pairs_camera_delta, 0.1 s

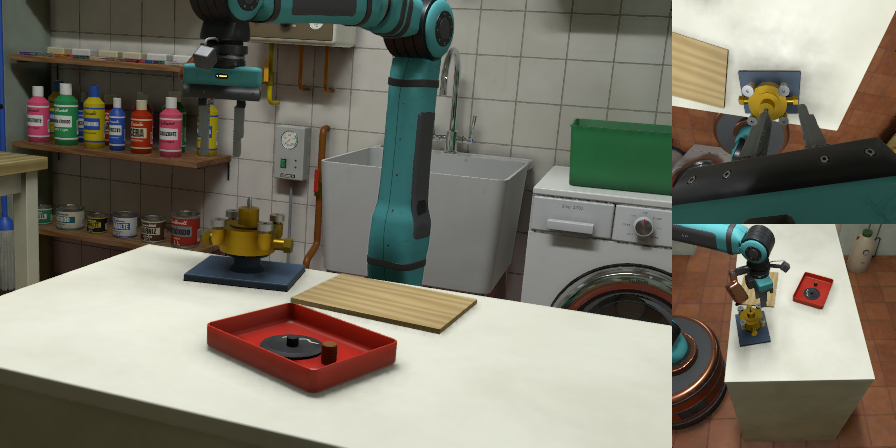R -173 -114 1205, -6 98 21, -100 -5 -6, 37. Camera 351, 6 -98 -21

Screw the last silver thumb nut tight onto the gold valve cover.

position x=+0 y=-3 z=-1 rotation rx=+0.0 ry=+0.0 rz=-0.1
